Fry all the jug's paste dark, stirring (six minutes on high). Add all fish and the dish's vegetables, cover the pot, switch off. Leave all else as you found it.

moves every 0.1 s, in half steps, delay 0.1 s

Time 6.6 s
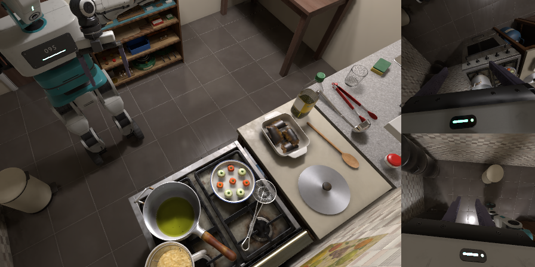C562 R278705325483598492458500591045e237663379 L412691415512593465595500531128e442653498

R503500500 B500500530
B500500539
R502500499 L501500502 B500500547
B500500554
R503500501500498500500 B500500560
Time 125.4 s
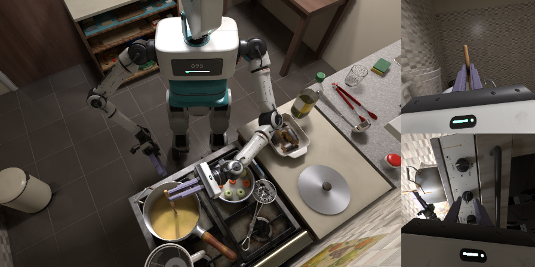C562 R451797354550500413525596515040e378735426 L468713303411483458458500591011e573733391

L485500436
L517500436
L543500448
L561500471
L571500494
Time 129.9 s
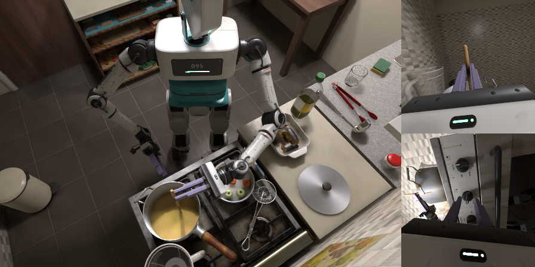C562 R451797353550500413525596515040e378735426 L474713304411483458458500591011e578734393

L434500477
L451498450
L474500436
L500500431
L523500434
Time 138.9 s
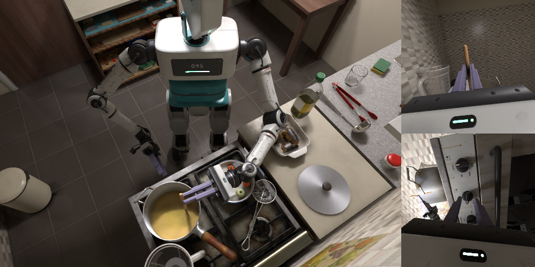C562 R451797353550500413525596515040e378735426 L481713303411483458458500591011e581734394

L439500538
L431500515
L429498493
L437500470
L446500452
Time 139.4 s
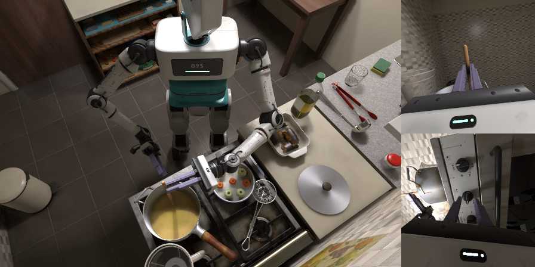C562 R451797353550500413525596515040e378735426 L465713310411482459458500591011e575736394

L466500439
L487500432
L509500430
L528500436
L550500451
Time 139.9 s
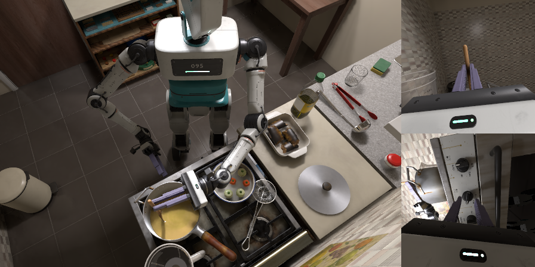C562 R451797353550500413525596515040e378735426 L457713296410482459459500591011e557730386

L563500467
L570500492
L569502517
L555502540
L535498557
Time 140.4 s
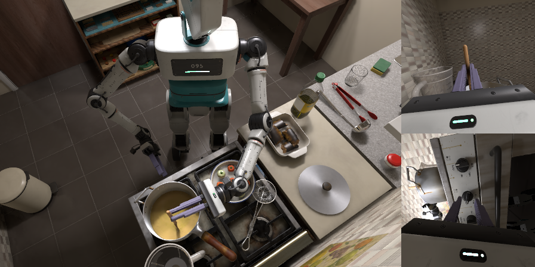C562 R451797353550500413526596515040e378735426 L472713288411483459458500591011e564728386

L505498567
L480500565
L454500544
L439500516
L443500481
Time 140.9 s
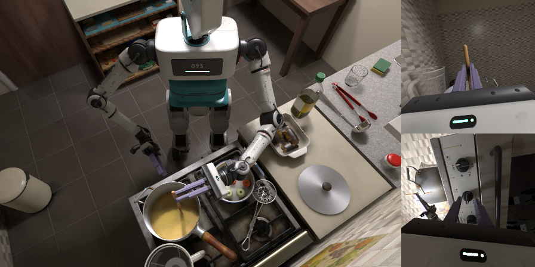C562 R451797353550500413525596515040e378735426 L474713304411483458458500591011e576735393

L465500453
L503500450
L537500461
L553498498
L545500533
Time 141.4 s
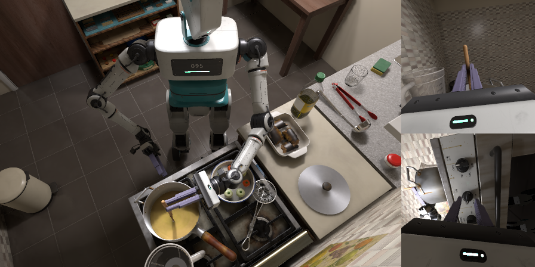C562 R451797353550500413526596515040e378735426 L469713295411483459458500591011e565732388

L510500556
L473498556
L444500531
L436502504
L457500495
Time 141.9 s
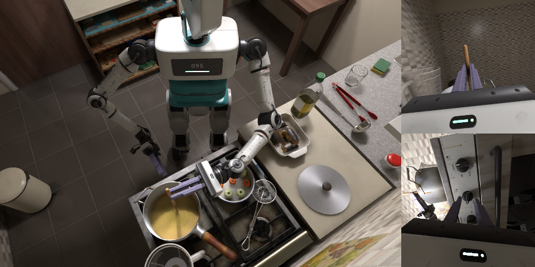C562 R451797353550500413525596515040e378735426 L469713305411483458458500591011e573736393

hold
hold
L502498501
hold
L500500500
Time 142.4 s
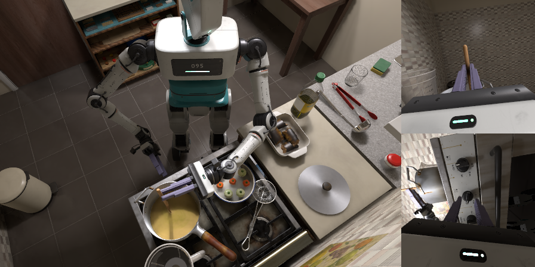C562 R451797353550500413525596515040e378735426 L463713305411483459458500591011e569736392

hold
L508500501
L524500505502502496500
L538500496502502494500
L545500475503502493500
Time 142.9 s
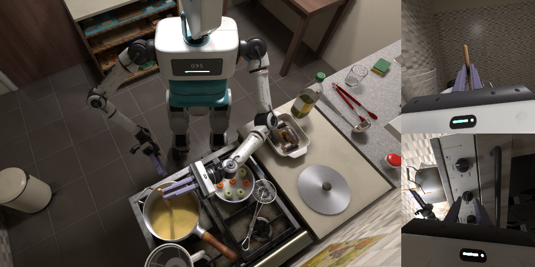C562 R451797353550500413526596515040e378735426 L465713305410483459458500591011e572735392

L530500454503500493500
L498500436502498494500
L462500444502496494500
L438502473503494493500
L439502508503496493500e484480487
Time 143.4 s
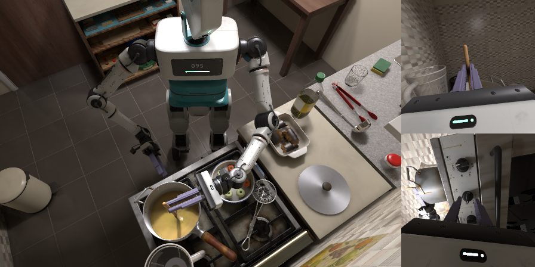C562 R451797353550500413525596515040e378735426 L468713293409490459459500591011e567727386

L464502541502502494500e523488496
L499502549502508494500e546490504
L534502533503510493500e552488506
L550502503
L551502469501500498500
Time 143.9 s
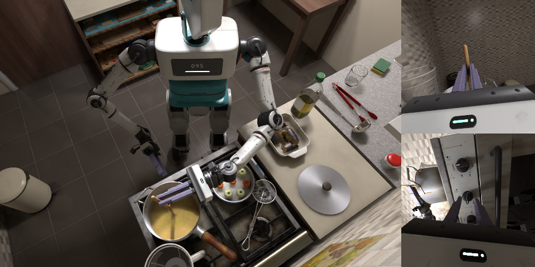C562 R451797353550500413525596515040e378735426 L463714301408497461461500592011e573723385

L534500443501496498500
L505498429500492500500
L477498435500490500500
L452500448500490500500
L437500468
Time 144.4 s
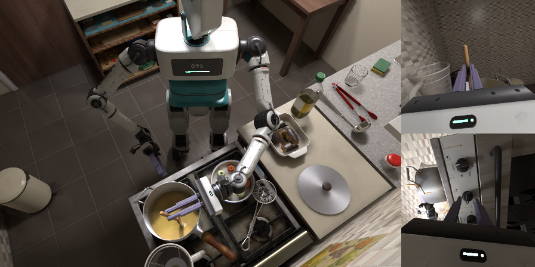C562 R451797353550500413525596515040e378735426 L468714287409498458458500591011e564720382

L429500495500496500500
L433500521
L445500545500500500500
L463500560500504500500
L483500569500506500500
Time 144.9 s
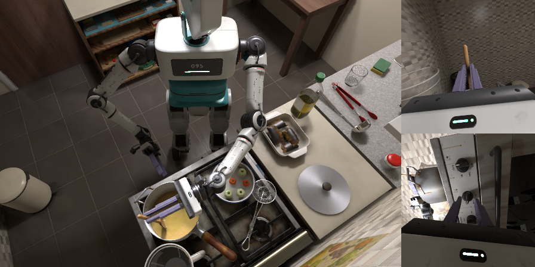C562 R451797353550500413526596515040e378735426 L451714288411498455455500589011e553718381

L506500571500506500500
L526500569500508500500
L544500557500508500500
L560500539500508500500
L568498519
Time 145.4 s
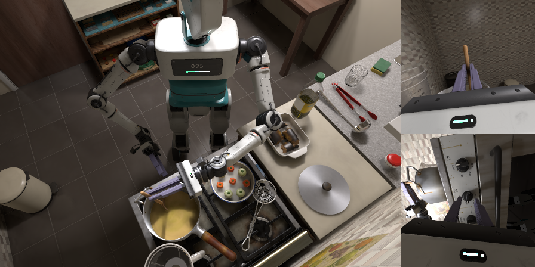C562 R451797353550500413525596515040e378735426 L454714305409498459459500591011e571722384

L569498494500504500500
L563498472
L552500452500500500500
L536500439500496500500
L514498428500494500500
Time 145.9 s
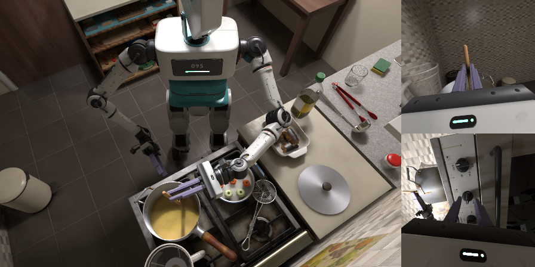C562 R451797353550500413525596515040e378735426 L472714302408499462462500592011e580723387

L488498428500492500500
L465500436500492500500
L448500453500492500500
L435500478500492500500
L433500505
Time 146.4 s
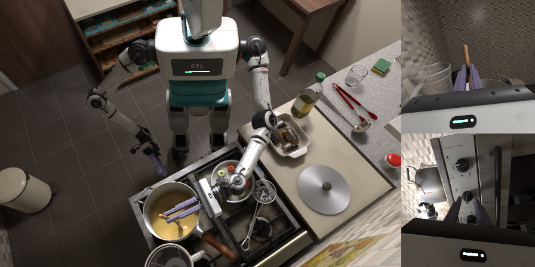C562 R451797353550500413525596515040e378735426 L469714286409498458458500591011e562719381

L442500532
L464500552500502500500
L495500565498506499500
L525500560500510500500
L550500535500512500500
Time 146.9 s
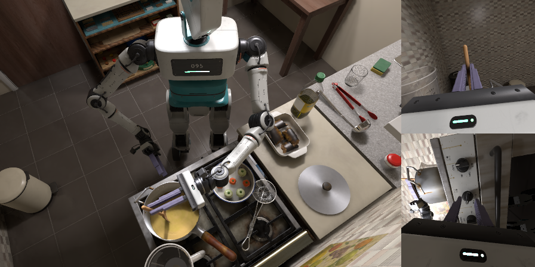C562 R451797353550500413526596515040e378735426 L455714295410498456456500590011e563721382

L552500499e532498506
L535500460500498500500
L505498446500490500500
L465500458500488500500
L446498489
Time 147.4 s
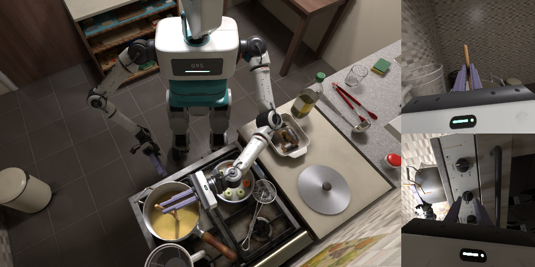C562 R451797353550500413525596515040e378735426 L464714292409499458458500591011e568721383

L451500530500500500500
L477500556500506500500
L510500565500510500500
L540500555500510500500
L561500531500508500500
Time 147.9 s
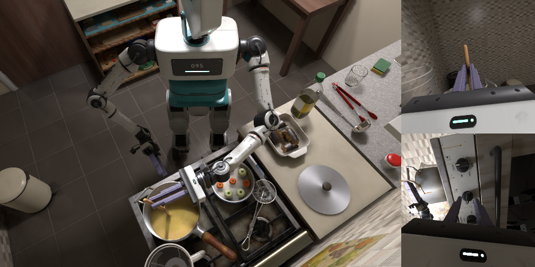C562 R451797353550500413526596515040e378735426 L457714300409498459459500591011e569721383

L566500501
L561498471
L547498448500498500500
L525500433500494500500
L501500427500492500500
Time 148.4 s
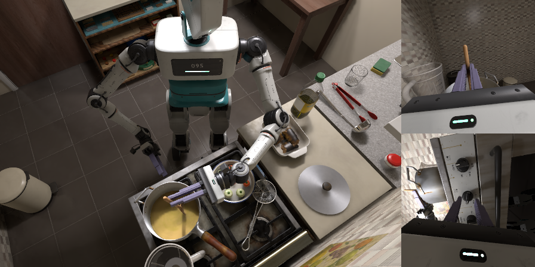C562 R451797353550500413525596515040e378735426 L472714298408499461461500592011e577722386

L478498431500492500500
L472500448500492500500
L482500475
hold
hold
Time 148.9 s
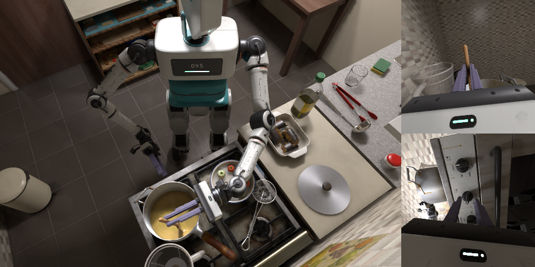C562 R451797353550500413526596515040e378735426 L469714283410498456456500590011e561718381

L500502500
hold
hold
hold
hold
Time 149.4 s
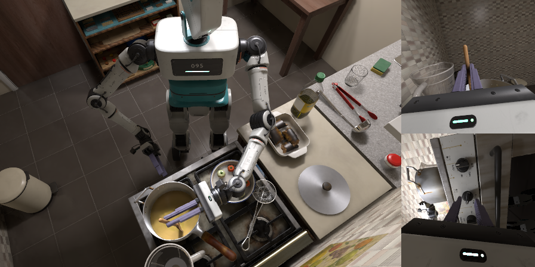C562 R451797353550500413525596515040e378735426 L469714283410498456456500590011e562718381

hold
L470500490500498500500
L440498482500496500500
L426498496
L431500515
